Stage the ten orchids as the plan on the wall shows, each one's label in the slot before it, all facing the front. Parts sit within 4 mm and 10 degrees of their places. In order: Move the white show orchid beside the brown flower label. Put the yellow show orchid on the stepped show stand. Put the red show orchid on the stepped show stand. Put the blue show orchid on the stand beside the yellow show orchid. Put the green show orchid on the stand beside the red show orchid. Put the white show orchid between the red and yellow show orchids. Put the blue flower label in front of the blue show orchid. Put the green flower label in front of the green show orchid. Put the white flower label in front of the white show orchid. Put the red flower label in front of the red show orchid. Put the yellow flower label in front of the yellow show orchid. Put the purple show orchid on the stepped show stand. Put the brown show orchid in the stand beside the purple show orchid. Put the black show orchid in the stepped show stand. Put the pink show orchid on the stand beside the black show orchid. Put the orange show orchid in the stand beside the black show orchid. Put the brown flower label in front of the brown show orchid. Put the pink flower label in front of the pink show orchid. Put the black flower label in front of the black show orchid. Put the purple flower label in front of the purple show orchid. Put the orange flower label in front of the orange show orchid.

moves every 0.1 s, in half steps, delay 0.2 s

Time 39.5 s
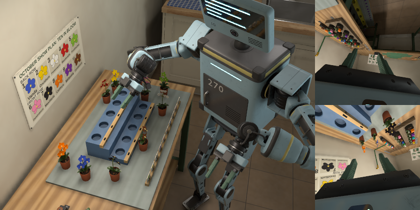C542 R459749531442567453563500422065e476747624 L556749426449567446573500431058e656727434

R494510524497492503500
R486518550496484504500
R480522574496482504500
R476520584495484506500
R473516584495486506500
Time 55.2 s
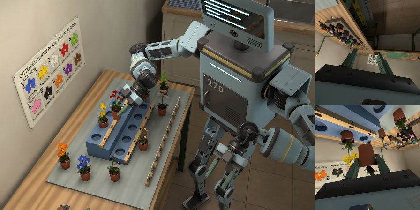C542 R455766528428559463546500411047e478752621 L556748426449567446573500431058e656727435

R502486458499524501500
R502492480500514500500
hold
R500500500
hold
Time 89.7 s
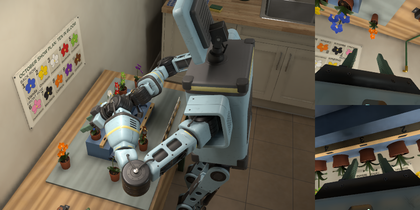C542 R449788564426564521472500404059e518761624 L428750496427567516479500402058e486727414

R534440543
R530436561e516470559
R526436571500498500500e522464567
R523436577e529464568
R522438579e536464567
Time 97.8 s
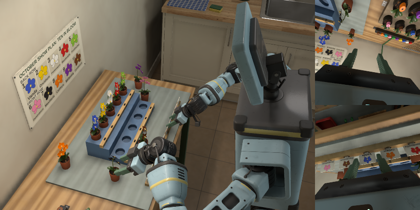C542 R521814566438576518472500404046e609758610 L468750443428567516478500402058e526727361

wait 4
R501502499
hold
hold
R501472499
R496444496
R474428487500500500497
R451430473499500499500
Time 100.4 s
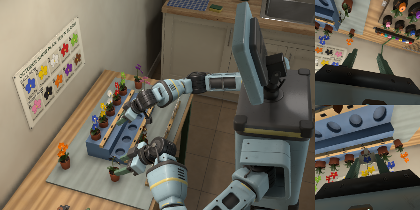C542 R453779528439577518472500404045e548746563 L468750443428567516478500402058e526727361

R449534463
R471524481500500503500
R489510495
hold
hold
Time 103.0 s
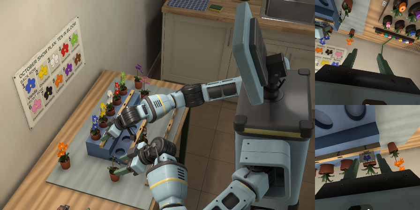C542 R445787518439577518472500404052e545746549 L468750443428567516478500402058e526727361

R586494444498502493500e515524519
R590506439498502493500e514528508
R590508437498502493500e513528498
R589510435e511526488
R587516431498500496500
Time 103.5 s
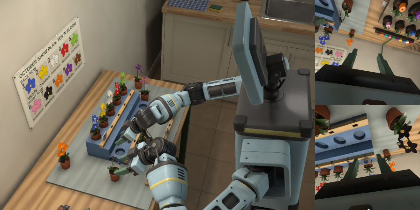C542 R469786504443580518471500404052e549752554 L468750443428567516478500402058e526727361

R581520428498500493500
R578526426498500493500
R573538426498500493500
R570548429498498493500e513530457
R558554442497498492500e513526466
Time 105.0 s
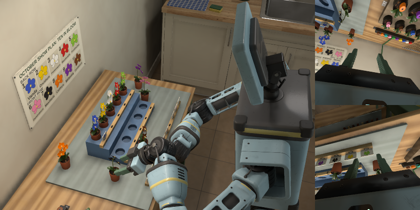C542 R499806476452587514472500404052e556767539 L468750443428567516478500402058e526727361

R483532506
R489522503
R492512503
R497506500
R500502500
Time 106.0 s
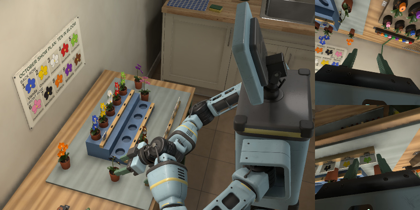C542 R495813478452587514472500404046e557769539 L468750443428567516478500402058e526727361

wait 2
R500472500
R497444503e483476509
R492422514
R485414533
R477416550500498500500
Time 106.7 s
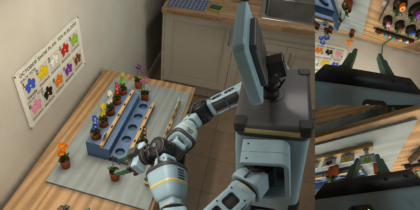C542 R494803479452587514472500404046e554764541 L468750443428567516478500402058e526727361

R471422563500496500500
R468430572
R467436579500498500500e489462558
R467442582500498500500
R467444584500496500500
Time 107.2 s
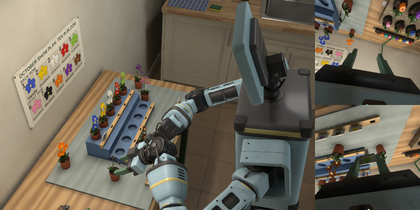C542 R488784494452587513474500403046e550756554 L468750443428567516478500402058e526727361

R469448589
R470450590500498500500
R472454591
R474458594500498500500
R477464597
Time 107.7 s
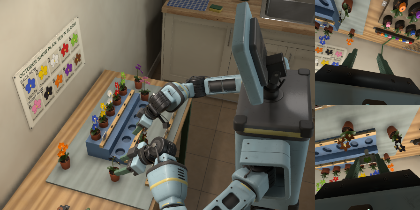C542 R479770517451587511477500403046e551748569 L468750443428567516478500402058e526727361

R480470600501498501500e521474556
R483478602
R486484605
R489496605500502500500
R489502605
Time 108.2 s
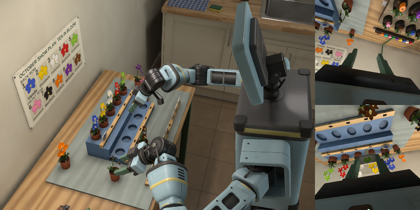C542 R473761544451587511478500402046e558742584 L468750443428567516478500402058e526727361

R490512604501502501500
R490518604501502501500
R492526602500504500500
R490532601500504500500e525498526
R490542598500504500500
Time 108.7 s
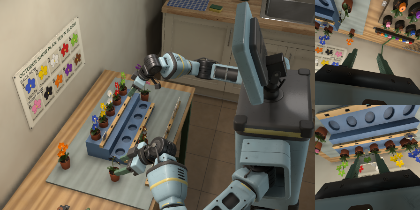C542 R470765575451586512476500403046e565742593 L468750443428567516478500402058e526727361

R489546597500504500500
R490554589500504500500
R490560581
R493560557501502501500
R497552533
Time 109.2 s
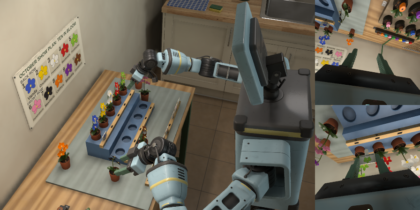C542 R466778600452587513473500404046e569744596 L468750443428567516478500402058e526727361

R499530513500502500500
hold
hold
hold
R500500500
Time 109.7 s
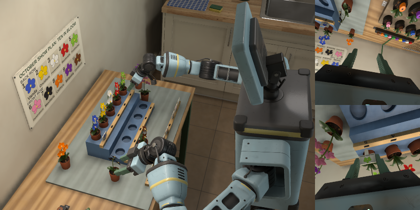C542 R466785605452587514472500404046e569746596 L468750443428567516478500402058e526727361

hold
R499506499
R497516497
R498524496
R500524497
R500524500
R500524500
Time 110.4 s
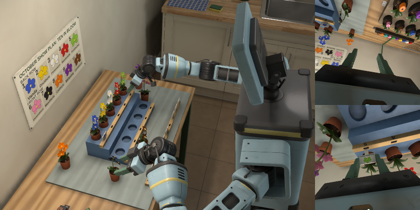C542 R466789604452587514472500404046e569748595 L468750443428567516478500402058e526727361

R500520500
R500510500
hold
hold
R500502500500500500507
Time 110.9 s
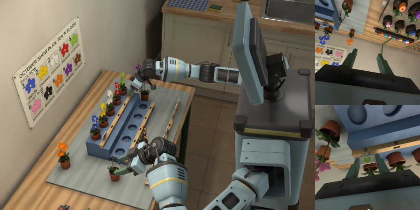C542 R466793604452587514472500404046e569749594 L468750443428567516478500402058e526727361

hold
hold
hold
R507484498
R518462495
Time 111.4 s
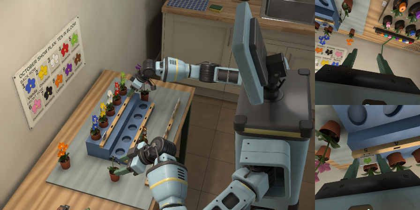C542 R466794604452587514472500404053e569749594 L468750443428567516478500402058e526727361

R539456493e538490536
R563470488e558498546
R585490489500502500500
R600502490
R609504493
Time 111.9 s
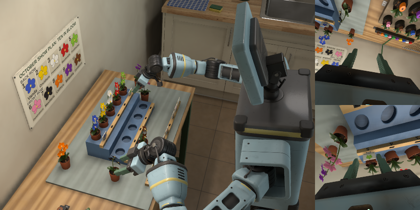C542 R479786602452586515471500404053e581749603 L468750443428567516478500402058e526727361

R612508495
R612512501
R612514507
R611516514e607456532
R608522520e606442528
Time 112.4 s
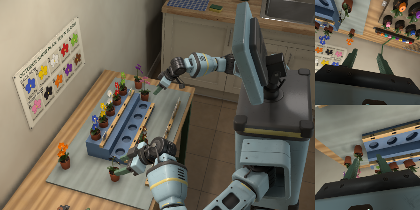C542 R509788602452586515471500404053e609747615 L468750443428567516478500402058e526727361

R604532524500500500500e600434520
R600548525
R580552523500498500500
R554554518
R530540512501498499500
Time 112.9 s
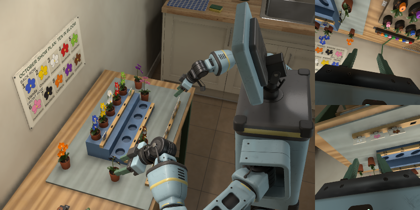C542 R536798608452586514471500404053e634731620 L468750443428567516478500402058e526727361

R513520507
hold
hold
hold
R493520499
R486540500
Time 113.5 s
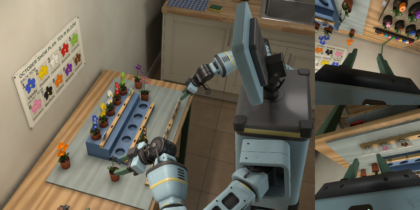C542 R540803609452587514472500404053e636729620 L468750443428567516478500402058e526727361

R483546503
R483538506
R487528505
R490518502
R496510502
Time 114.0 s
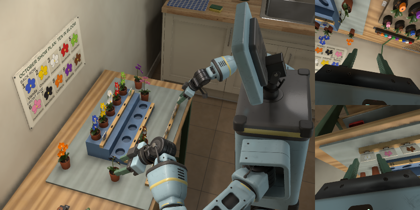C542 R536813610452587514472500404053e632738619 L468750443428567516478500402058e526727361

R499504501
hold
R500498500500500500491
hold
hold
hold
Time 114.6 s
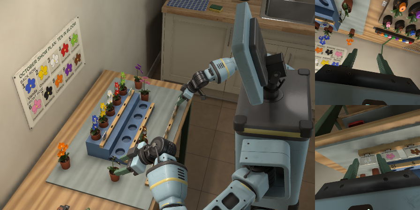C542 R535814610452587514472500404053e632739618 L468750443428567516478500402058e526727361

hold
hold
hold
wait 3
R499472499
R494444497
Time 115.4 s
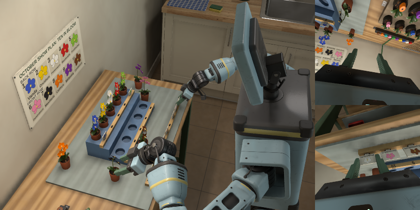C542 R535814610452587514472500404046e632739618 L468750443428567516478500402058e526727361

R477434487
R457438470499500499500
R435438458
R422440451
R415446450e413542484
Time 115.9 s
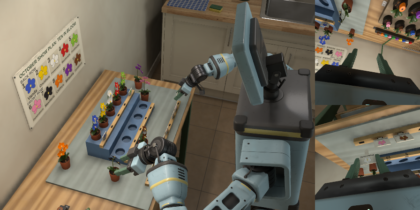C542 R529800606452587514472500404046e626740619 L468750443428567516478500402058e526727361

R412452450500502500500
R409458450
R408468449
R405470449499502501500
R404476448
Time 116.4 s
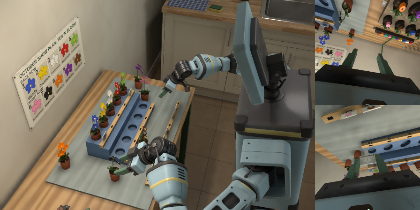C542 R502786591453587515471501404046e599750611 L468750443428567516478500402058e526727361

R404484448
R404490445501500501500
R405496443
R406502442
R408512440
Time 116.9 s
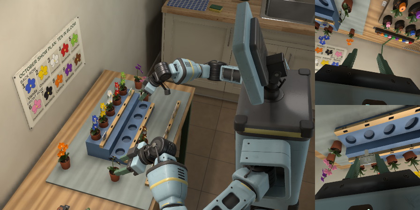C542 R479781578452587515471500404046e573751596 L468750443428567516478500402058e526727361

R412518439500498500500e427482426
R428522448e441482434
R448522465
R473514482
hold
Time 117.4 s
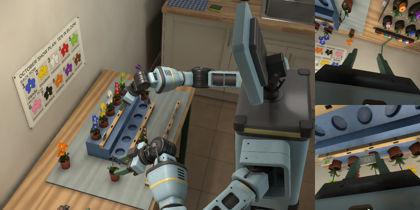C542 R455785562452587515471501404046e555747576 L468750443428567516478500402058e526727361

R500502503499498501500
hold
R500500500500500500500
R500502500
R497508503
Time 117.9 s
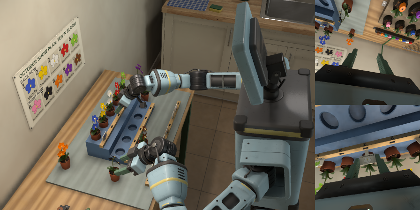C542 R454786561452587514472500404046e554747575 L468750443428567516478500402058e526727361

R496518507
R496522504
R499522501
R500522500
R501522501
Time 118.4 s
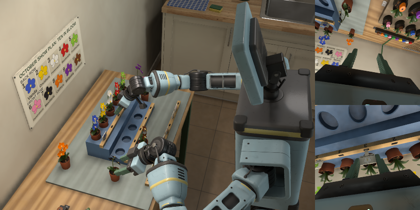C542 R453790562452587514472500404046e554749574 L468750443428567516478500402058e526727361

R500514500
R500504500
hold
hold
R500502500500500500507
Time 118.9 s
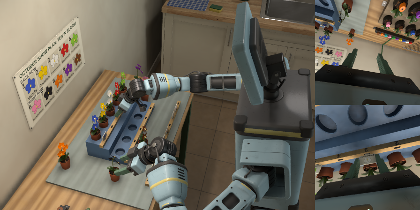C542 R454793562452586514472500404046e555750574 L468750443428567516478500402058e526727361

hold
hold
hold
R507484498
R521460492
R542446485
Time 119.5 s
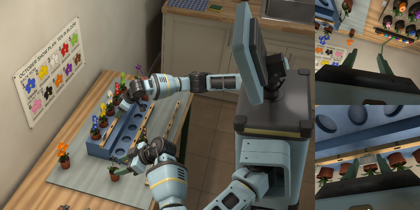C542 R454793562452586514472500404053e555750575 L468750443428567516478500402058e526727361

R564450476
R584460466
R595470460e542514545
R599482459
R601492457499498499500
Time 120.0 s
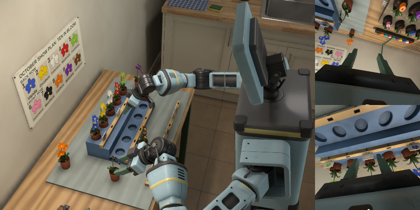C542 R473780555451586514472500404053e564752586 L468750443428567516478500402058e526727361

R603504457
R601518457
R598534458e539530512
R592546458e537532507
R585560459501502499500e538538500
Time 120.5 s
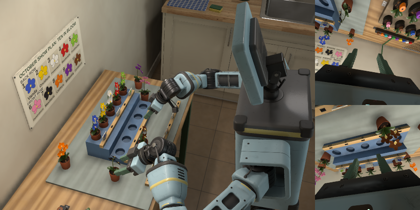C542 R500783544451586514473500404053e575760592 L468750443428567516478500402058e526727361

R578572461e541542495
R559572470e538538495
R532570484e530530495
R511552494
R501522499
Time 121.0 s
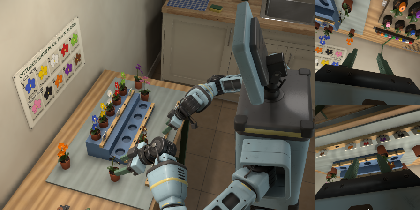C542 R518801536452586514472500404053e585769591 L468750443428567516478500402058e526727361

hold
hold
R490520502
R482538505
R480542506
